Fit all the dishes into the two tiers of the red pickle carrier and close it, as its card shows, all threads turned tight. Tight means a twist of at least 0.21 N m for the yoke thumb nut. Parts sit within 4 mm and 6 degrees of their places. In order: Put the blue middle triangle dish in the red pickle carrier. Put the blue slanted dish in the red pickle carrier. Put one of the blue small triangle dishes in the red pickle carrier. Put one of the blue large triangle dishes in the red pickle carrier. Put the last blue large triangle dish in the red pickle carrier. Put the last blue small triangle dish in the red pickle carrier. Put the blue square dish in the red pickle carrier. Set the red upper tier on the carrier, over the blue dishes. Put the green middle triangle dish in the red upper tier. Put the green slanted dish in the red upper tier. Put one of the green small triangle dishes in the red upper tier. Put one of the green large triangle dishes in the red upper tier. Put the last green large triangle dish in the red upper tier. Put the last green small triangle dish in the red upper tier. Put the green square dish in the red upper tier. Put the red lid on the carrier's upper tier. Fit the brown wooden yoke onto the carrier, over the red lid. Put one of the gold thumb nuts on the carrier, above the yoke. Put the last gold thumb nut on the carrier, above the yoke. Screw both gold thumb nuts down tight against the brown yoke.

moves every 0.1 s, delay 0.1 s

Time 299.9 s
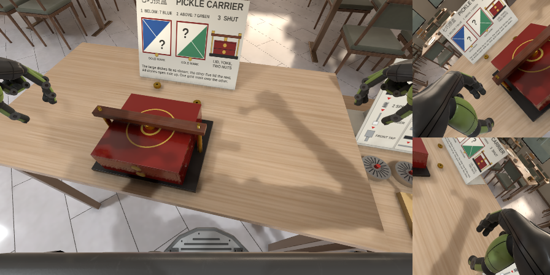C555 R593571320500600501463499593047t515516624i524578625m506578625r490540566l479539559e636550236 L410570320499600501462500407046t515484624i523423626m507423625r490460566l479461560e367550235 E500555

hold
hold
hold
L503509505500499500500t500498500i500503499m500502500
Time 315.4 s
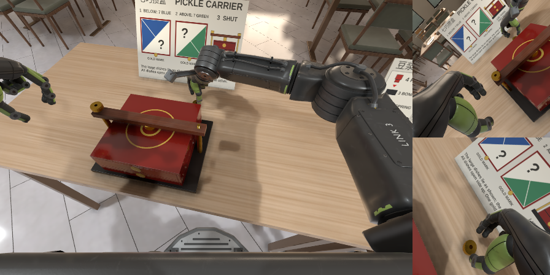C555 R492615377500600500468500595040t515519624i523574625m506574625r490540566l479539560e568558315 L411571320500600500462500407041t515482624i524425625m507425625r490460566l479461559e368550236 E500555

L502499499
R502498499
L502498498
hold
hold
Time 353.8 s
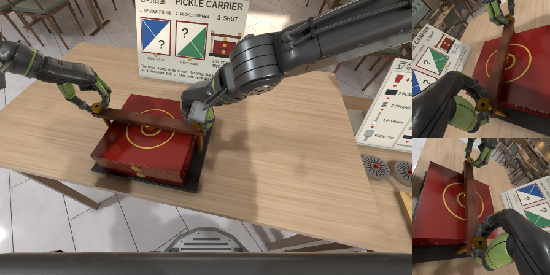C555 R497587322500600499429500571020t516530624i525563625m507566625r490542556l478542551e587508297 L429587337501600499409500458020t515470624i524434625m506436625r490458556l478459551e373541262 E500555

R503498501500547499500 L502498498500546500500
R503498501501552499500 L502498498500551500500
R503498501501553499500e446487503 L502498498500552500500
R503498501501552499500 L502498497500552500500
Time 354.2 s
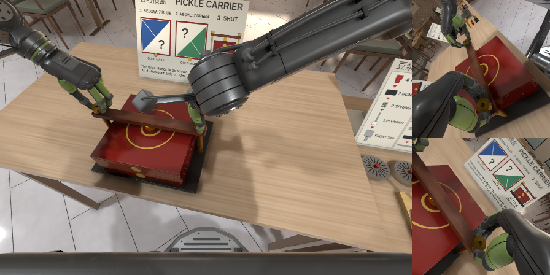C555 R497588322499600499491501600020t516529624i525563625m507565625r490542556l478542551e574508302 L429587337500600499403500526020t515470624i524434626m506436625r490458556l478459551e380540276 E500555

R504497501501552499500e450496500 L502498497500551500500e528494535
R504497500501545499500 L501498498500543501500t505471488r500499500
R503497500501534498500i497489496r499501499e474512507 L501498498500534501500
R503497499500520498500 L501498497500520501500
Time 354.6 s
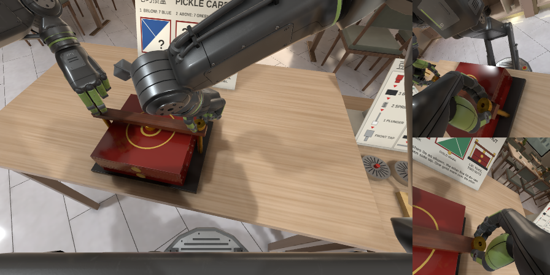C555 R497588322498600500557501582020t516528624i524562625m507565625r490542556l478542551e554505302 L430587337500600499443501582020t515471624i524435625m506436625r490457556l478459551e391538291 E500555

R504498499500509499500 L501498497500508501500
hold
hold
R501499499500500500500 L501498498500500500500
hold
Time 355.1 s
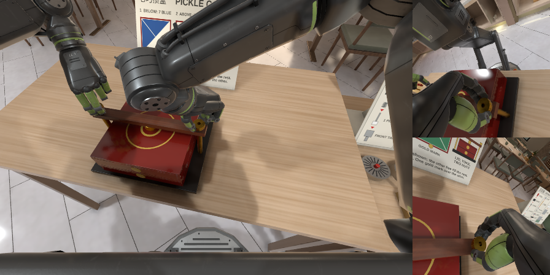C555 R497588322498600500567501574020t516528624i523562625m507564625r490543556l478542551e551508304 L430587337499600499454500589020t516471624i524435625m506437625r490457556l478459551e394538293 E500555

hold
hold
R501499499500500500500 L501499499500500500500
hold
hold
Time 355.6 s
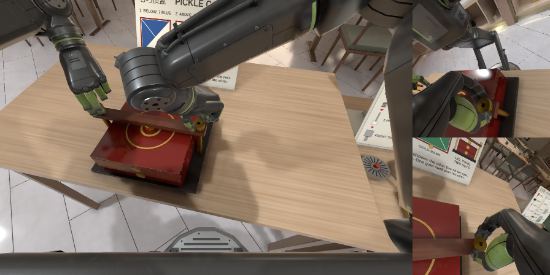C555 R496588322497600500567501574020t515528624i523562625m507565625r490543556l478542551e551509304 L430587337500600499454501589020t516471624i524435625m506437625r490457556l478459551e394538293 E500555

hold
hold
L501499499500500500500t502471488m500512495
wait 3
R503498499500499499500t500520494i499493498m499490496 L501498498500498501500t501481494i498511497m500508497
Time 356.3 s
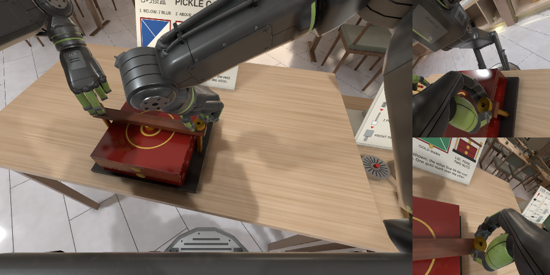C555 R496588322498600500567501574020t515528624i523562625m507565625r490543556l478542551e551509304 L430587337500600499455501589020t516471624i524435626m506437625r490457556l478459551e394538294 E500555

R504497499500498498500t500505499i500498500m500498499 L500498497500496502500t500495499i500503499m500502499
R504497499500497498500t500499500i500501500m500502500 L500498497500495502500t500501500i500498500m500499500
R504498499500494499500t499497500i500504500m500504500 L500498498500493501500t501503500i500496500m500497500
R503498499500485500500t499495499i500507500m500507500r500500501l500500501 L500498498500485500500t501505500i500494500m500494500r500500501l500500501
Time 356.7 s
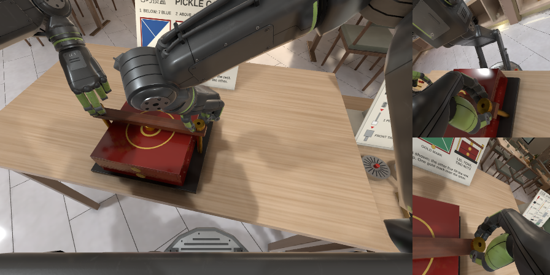C555 R497587322500600500564500577024t516525625i523563625m506566625r490543556l478542551e551509304 L430587337499600499450500586024t515474624i524433626m506435625r490457556l478459551e393538293 E500555

R502499499500475500500i500507500m500505500r500499504l501498503 L500498498500475500500t500505500m500493500r500501502l500500503
R501500498500463500500r501497505l501497504 L500499499500462500500i500498500m500495500r500502506l500501503e480501478
R501500498499453500500t499500500r500498506l500499503 L500499500500453500500t499501500m500498500r500501504l501502505
R501499498499449500500t500501501r500500504l500500502e549506498 L501498499500449500500r500503504l501502504
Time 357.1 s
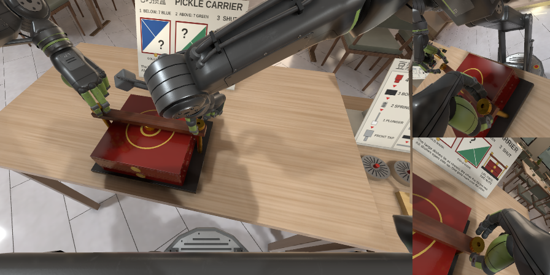C555 R497588322500600500524500597035t515521624i523571625m506571625r490540560l479539554e560509304 L429587337499600498417500556035t516478624i524428626m506428625r490459560l478459554e387539287 E500555

R501499498500448500500r500500504l500500502 L501498499500448500500r500502503l500500503
R501499498500450501500r500500502e549515495 L501498499500450500500r500501503l500500502
R501500499499451501500r500500502l500500502 L500499499500451500500
R501500499499456501500r500500502e531510492 L501499499501456500500l501500501
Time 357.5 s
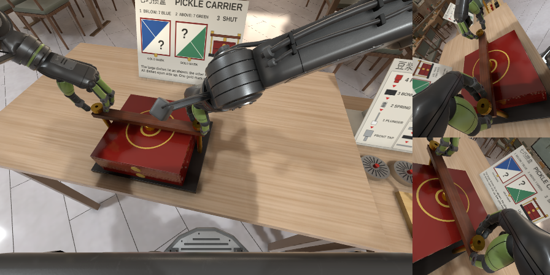C555 R497588322501600500449501586034t515522625i523571625m506571625r490540564l478539557e581513303 L429587337500600498402500482035t515478624i524429626m506428625r490461564l478460558e376541270 E500555

R501499500500462501500l501500502 L501498499501462500500r500499501l501500501
R500498500500465501500 L501498499500465500500r500499501
R500499500499466501500e514525505 L501499499500466500500e496499484
R501499500499466500500l500500501e512541511 L501499499500467500500
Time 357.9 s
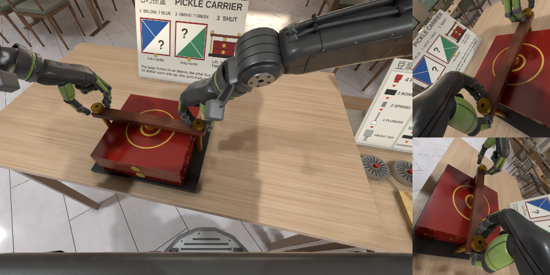C555 R497587322501600500410501545034t515522625i523571625m506571625r490540566l479539559e591518301 L429587337501600499428500431035t515478624i524429626m506428625r490460566l479460559e372543259 E500555

R501500499500466500500e507551514 L502498499500467500500
R501500499500464500500e498549514 L501499498499464500500
R502500499500461500500 L501499498499460500500
R501499499500457500500 L501499499500458500500
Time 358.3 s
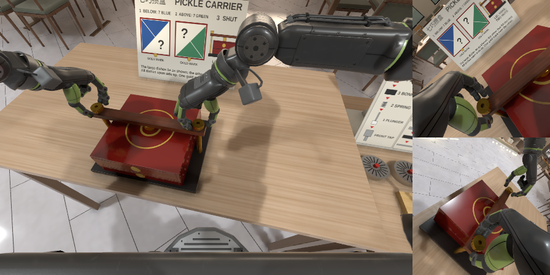C555 R497587322501600499400501493034t515522625i523571625m506571625r490540566l478539559e594537306 L429587337502600499472500404035t515478624i524429626m506428625r490460566l479460559e371542256 E500555

R500499499500453500500 L501499499500454501500
R500499500500451500500e463513515 L501499500499451501500
R501499500500449500500 L501499500499449501500
R501499500500448500500e453502512 L501499499499448501500e528475545
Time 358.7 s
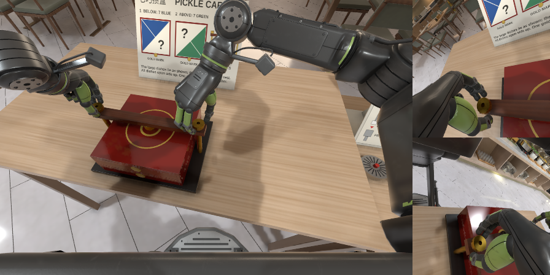C555 R497587322500600500428500430034t515522625i523571625m506571625r490540566l478539560e582546312 L429587337502600501541500409035t515478624i524429626m506428625r490460566l479460559e375536266 E500555

R501500499500448499500 L502499498499447501500
R501499499501451499500e455494505 L501498499499450501500
R500499499501459499500e463482501 L502499498499459501500e527489530
R501498499501471499500e474476499 L502499498499471501500e522486519
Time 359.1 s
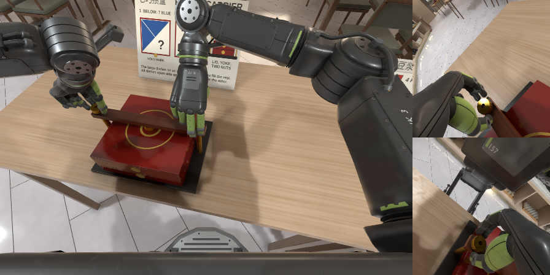C555 R497588322499600499495499400034t515522625i523571625m506571625r490540566l478539560e563547316 L429587337501600502592500461035t515478624i524429626m506428625r490460566l479460559e387528283 E500555

R502498499500486499500 L502499498499485501500
R502498499500496500500
R501500499
hold
